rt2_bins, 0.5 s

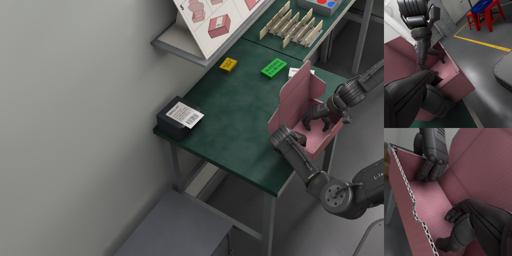R 483 -25 814, 0 0 -100, 93 38 0, 39, tips 12 10 104, 17 61 104, 4 64 104, -11 68 102, -23 70 92. L 482 115 823, 0 1 -100, -1 100 1, 4, tips 13 -32 102, 19 -47 104, 3 -49 104, -10 -51 101, -23 -51 91. Base. Camera 70 1132 2234, 42 -50 -76, -82 -57 -8

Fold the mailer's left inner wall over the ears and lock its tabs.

0 128 128 128 128 128 128 124 128 127 128 128 128 128 128 128 128 128 128 128 128 128 128 128 128 123 154 130 128 254 126 142 139 129 119 133 128 124 130 128 127 129 128 128 128 128 128 128
